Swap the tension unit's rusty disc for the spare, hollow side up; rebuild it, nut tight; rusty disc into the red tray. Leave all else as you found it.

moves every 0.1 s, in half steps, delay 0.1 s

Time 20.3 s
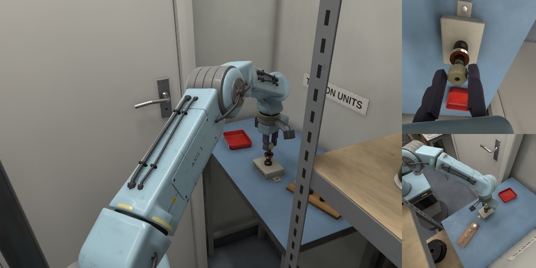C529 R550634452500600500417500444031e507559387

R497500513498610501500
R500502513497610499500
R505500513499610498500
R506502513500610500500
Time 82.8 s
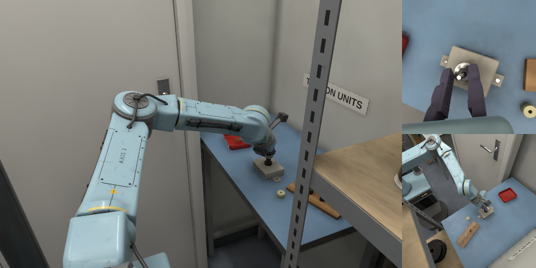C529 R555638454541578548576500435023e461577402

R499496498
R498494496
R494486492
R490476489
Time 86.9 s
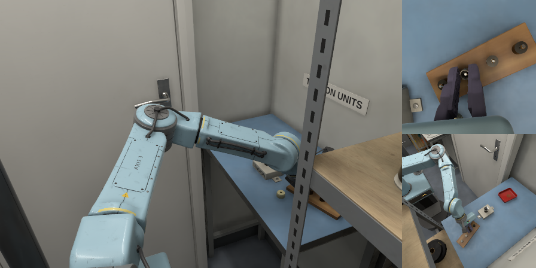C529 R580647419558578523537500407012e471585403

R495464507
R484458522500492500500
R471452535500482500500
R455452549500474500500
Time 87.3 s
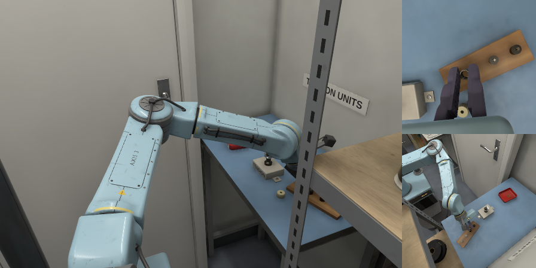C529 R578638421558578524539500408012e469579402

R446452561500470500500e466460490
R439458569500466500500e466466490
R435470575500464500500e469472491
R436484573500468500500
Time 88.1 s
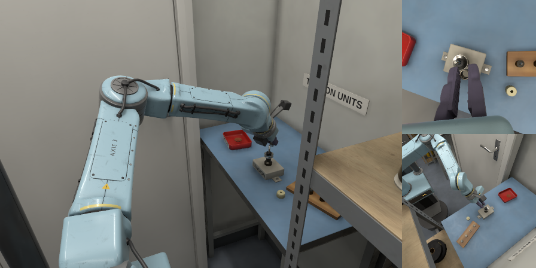C529 R554625448543577547574500433012e457567399

R497500504500498500500
hold
hold
R506500508
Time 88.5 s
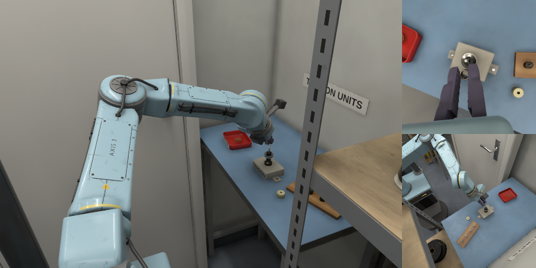C529 R552626450541578548576500435012e456567399

R512502514
R514506515
R513508512
R509510509
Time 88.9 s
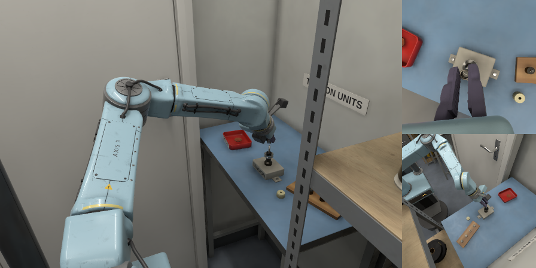C529 R554626453541578548576500435012e459568399

R503512505e502514504
R498512501e497514504
R499514498
R502520499
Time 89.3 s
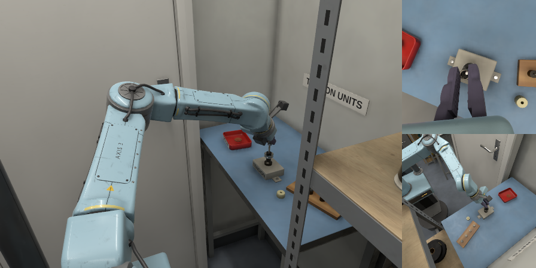C529 R555629454541578548576500435012e460571400

R500528500
R500528500
R500524500
R500514500
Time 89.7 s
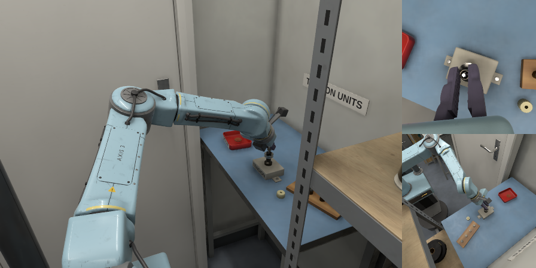C529 R555634454541578548576500435012e460574401

hold
hold
R500500500500500500510
R502500499500500500509
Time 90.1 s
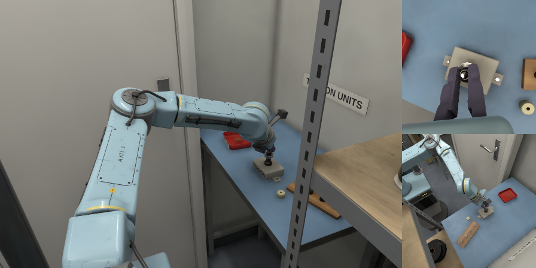C529 R555636454541578548576500435012e460575401

hold
hold
R499498498
R498494496
R496486493
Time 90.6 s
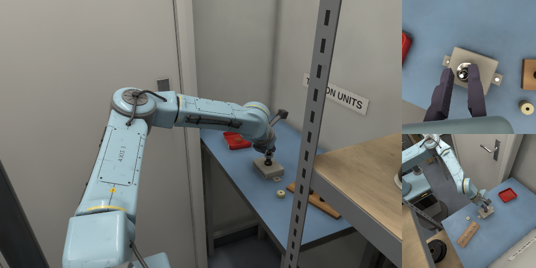C529 R555636454541578548576500435021e460575401

R492476488
R489468479497500504511
R490462462490500507500e494460487
R500474446479500517500e513468491
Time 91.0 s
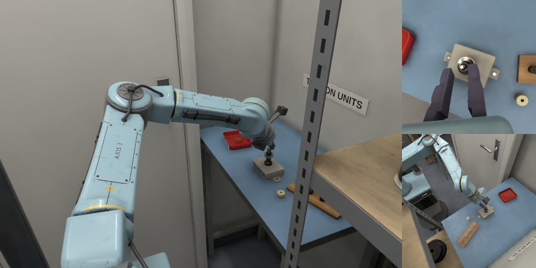C529 R553631451540578547576500435023e459570400

R509496433468500530500e544474494
R518518424460500536500e570484496
R519544419457502535500
R519562423463502532500
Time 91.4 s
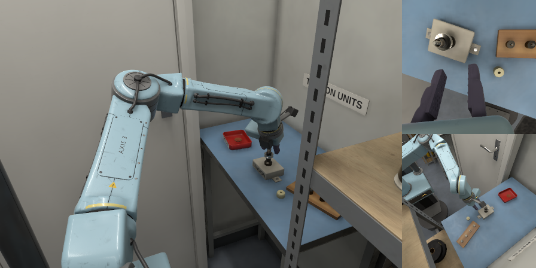C529 R555629437524593529576500435032e467564398

R518572433469500527500
R514566444475500522500
R509550460483500515500
R508530476489500510500
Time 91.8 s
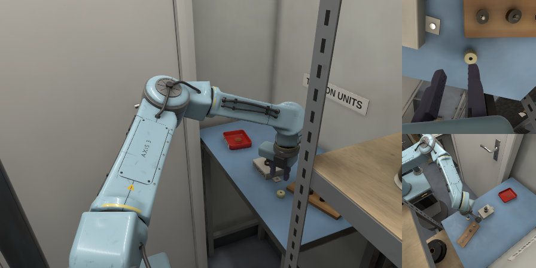C529 R558643422504600505576500435032e481569399

R504514489
hold
hold
hold
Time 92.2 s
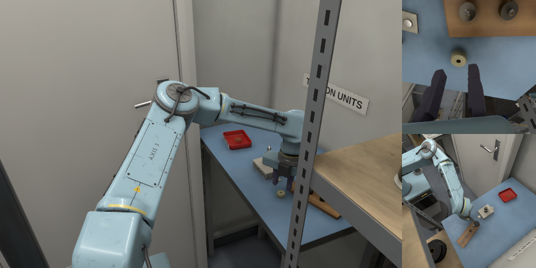C529 R559648419500600500576500435032e484571399

R498514501
R498530501
R498534501
R498528501
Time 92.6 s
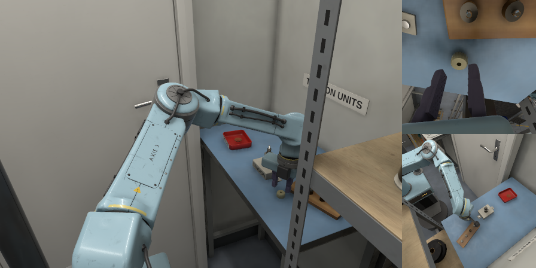C529 R559651419500600500576500435032e484573399

R498522501
R498520501
R499512503
hold
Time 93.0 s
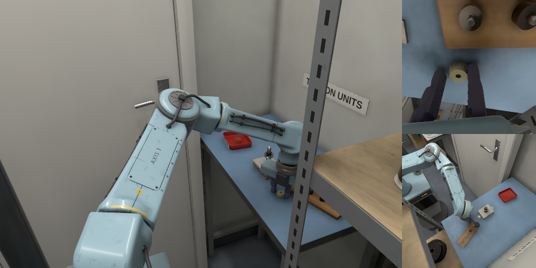C529 R559656419500600500576500435032e485577400

hold
R500500500500500500468
hold
hold
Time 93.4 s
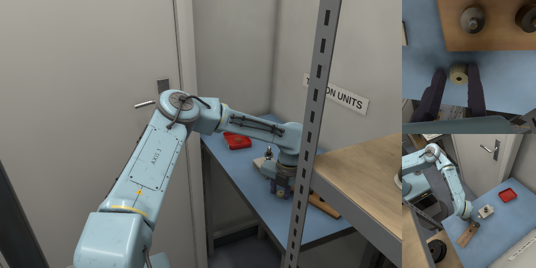C529 R559657419500600500576500435030e485577400

hold
hold
hold
hold
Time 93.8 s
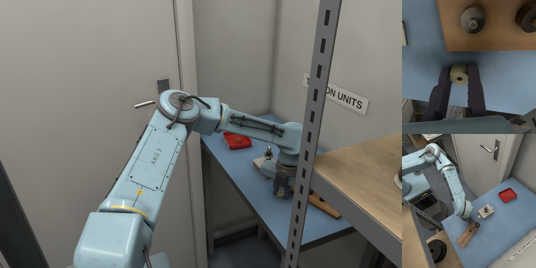C529 R559657419500600500576500435023e485577400

hold
R500494500
R500486500
R500480500
R500476500
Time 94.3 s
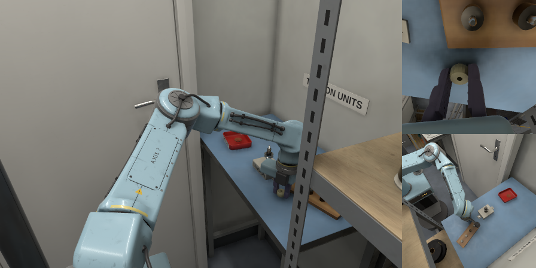C529 R559655419500600500576500435023e484576400

R500474500
R500468504500498500500
R498460514500486500500
R497452526500470500500e498474492
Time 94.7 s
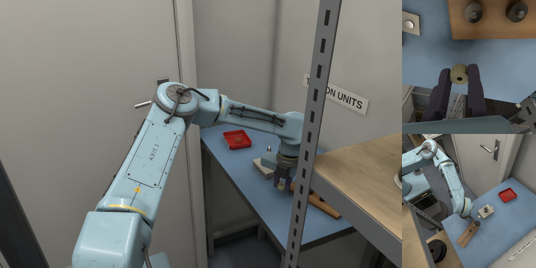C529 R559648420500600500577500436023e484572399

R497442542500452500500
R495436556500436500500
R495440561500428500500
R496450563500424500500
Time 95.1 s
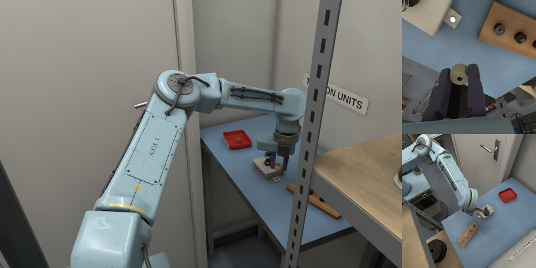C529 R558635430500600500596500472023e485565396

R493464566500422500500
R494472572501422502500
R493482575501428502500
R495490570502434499500
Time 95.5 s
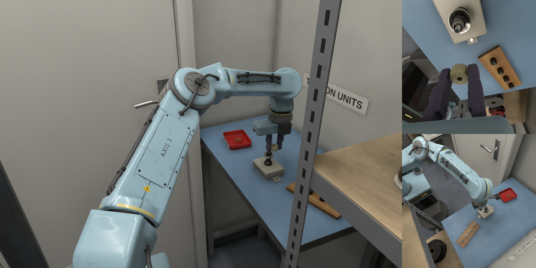C529 R556628445500600500595500530023e493563394

R495498552502450499500
R496500536500468500500
R499502516500484500500
R500500504
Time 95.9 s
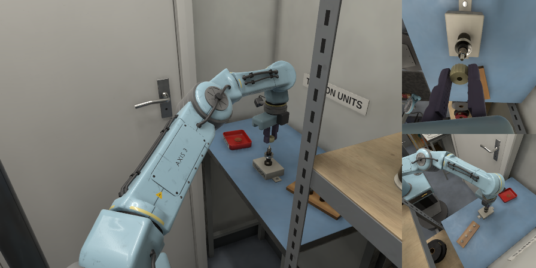C529 R555627455500600499581500559023e501571394

hold
hold
R500508500
R500514500
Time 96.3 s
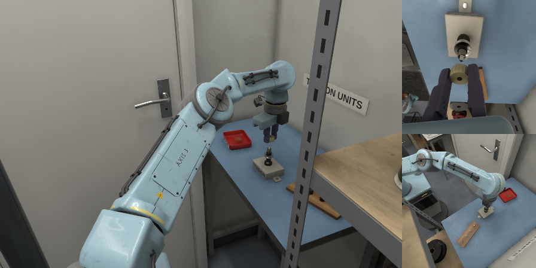C529 R555627455500600500580500560023e502571394

R498520501
R498520501
R500518500
R502514499
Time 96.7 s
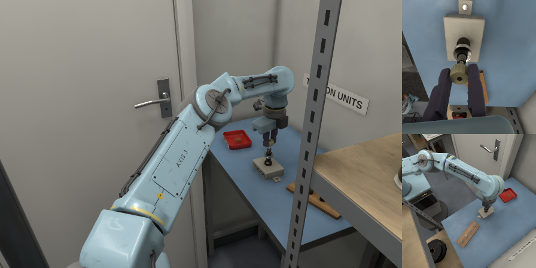C529 R555631456500600500580500560023e502573394

R500510500
R500508500
R500506500
hold
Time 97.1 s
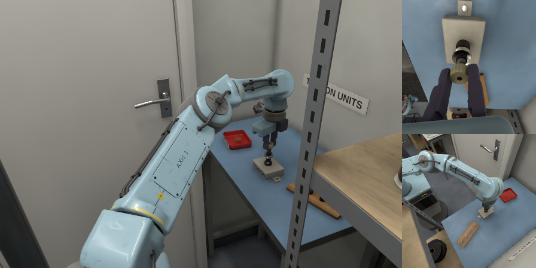C529 R555633456500600500580500560023e501574395

hold
R501504497500524500500
R504504494500552500500
R503504492500574500500e488506508
R503504492500588500500
